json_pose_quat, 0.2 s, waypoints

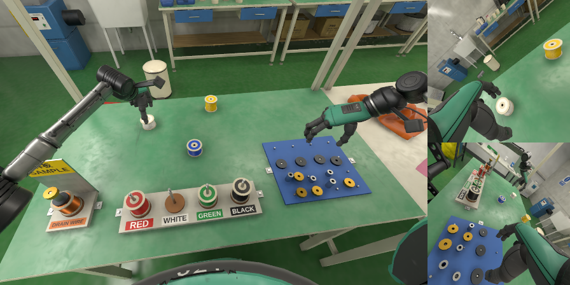R 412 -398 132, 0 1 -100, 36 93 1, 74, tips 15 2 125, 23 91 126, 7 91 125, -10 40 66, -22 39 60. L 637 159 111, -1 0 -100, -100 0 1, 74, tips 15 -2 125, 24 -91 125, 6 -91 126, -10 -40 66, -21 -39 60. Base. Head -8 49. Camera 95 -11 569, 62 -9 -78, -13 -99 1
{"right": {"position": [0.412, -0.398, 0.132], "rotation": [0.001, -0.184, -0.983, -0.004], "gripper": 0.074, "thumb": [0.015, 0.002, 0.125], "index": [0.023, 0.091, 0.126], "middle": [0.007, 0.091, 0.125], "ring": [-0.010, 0.040, 0.066], "little": [-0.022, 0.039, 0.060]}, "left": {"position": [0.637, 0.159, 0.111], "rotation": [0.004, 0.707, -0.707, 0.000], "gripper": 0.074, "thumb": [0.015, -0.002, 0.125], "index": [0.024, -0.091, 0.125], "middle": [0.006, -0.091, 0.126], "ring": [-0.010, -0.040, 0.066], "little": [-0.021, -0.039, 0.060]}, "base": [0.000, 0.000, 0.000], "head": [-0.135, 0.848]}

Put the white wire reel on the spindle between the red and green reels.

{"right": {"gripper": 0.075, "little": [-0.021, 0.039, 0.059]}, "left": {"position": [0.668, 0.176, 0.085], "rotation": [0.000, 0.707, -0.707, 0.003]}, "head": [-0.137, 0.846]}
